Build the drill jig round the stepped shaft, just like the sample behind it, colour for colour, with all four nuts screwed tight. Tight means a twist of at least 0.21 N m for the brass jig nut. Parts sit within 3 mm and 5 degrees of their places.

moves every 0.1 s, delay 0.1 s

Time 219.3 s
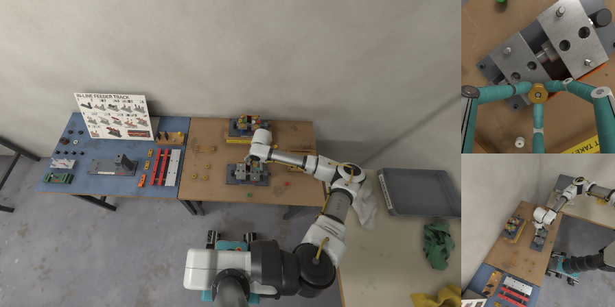C563 R539768368500600500467500594021t500484699i514508699m485509699e611679315

R500498501501519499500
R501498501501519499500
R501498501501518500500
R501498501500517500500
R501498501500517500500
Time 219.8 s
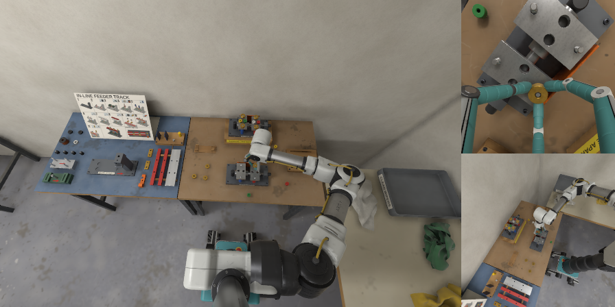C563 R539768368500600500494500600021t500484699i514507699m485510699e612681314

R500498501500516500500
R500498501501515500500
R500498501501514500500i461485481m531475483
R501498501501514499500
R501498501500513499500i462487482m531472483
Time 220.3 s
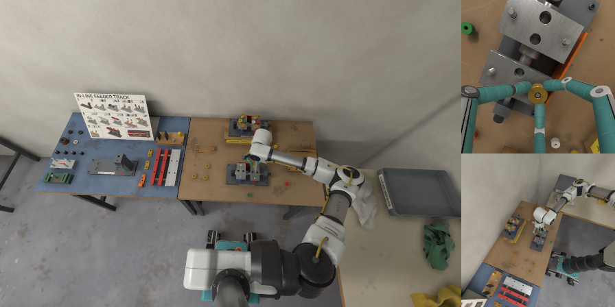C563 R539768369500600500516500599020t500484699i514505699m486511699e611683313

R501498501500512499500i461489482m530471482
R501498501500512500500e501498500
R502498500500511500500i461491482m529469482
R502498500501510500500
R502498500501509499500i461492482m529468482
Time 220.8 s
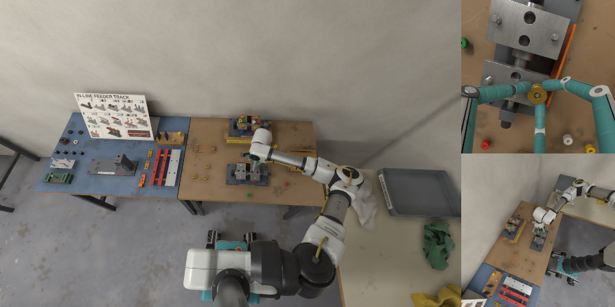C563 R539768369500600500532500595020t500484699i514504699m486512699e611683313

R502498500500508499500i460493482m528468482
R502498500500506499500
Ri460494482m528467482
hold
Ri460494482m528466482
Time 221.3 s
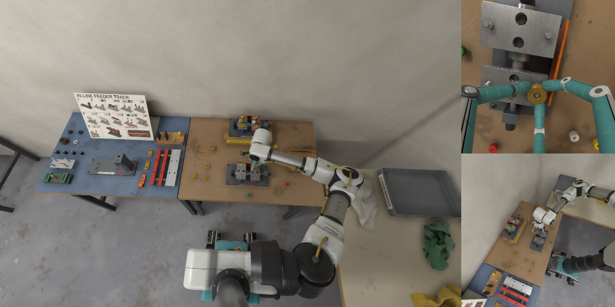C563 R539768369500600500540500592020t500483699i514505699m485511699e611683313

hold
Rt500521492i472490488m525480488
Rt500507498i489498497m508491497
Rt500499500i501500500m500501500
Rt500499500i501501500m499501500
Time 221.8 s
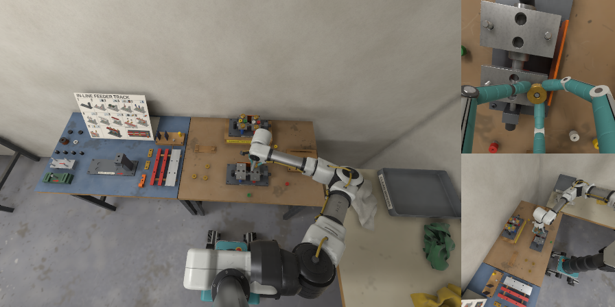C563 R539768369500600500540500592023t500481699i515504699m485511700e612683313

Rt500499500i500502500m498501500
Rt500499500i500502500m497501500
Rt500496500i504505500m495502500
Rt500494500i507508500m495501500
Rt500494500i506507500
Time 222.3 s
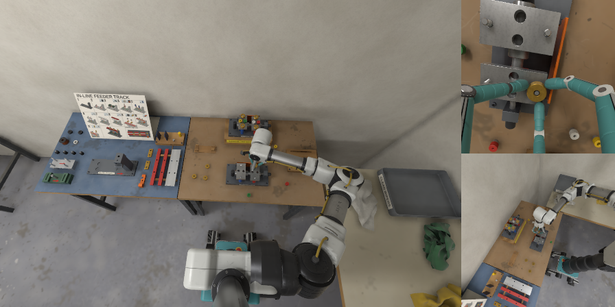C563 R540768369500600500540500592035t500476699i521510699m480514700e611683313

Rt500498500i502503500m498500500
hold
R498499499
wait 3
Rt500505500i495497500m505497500
Rt500511500i490495500m510494500
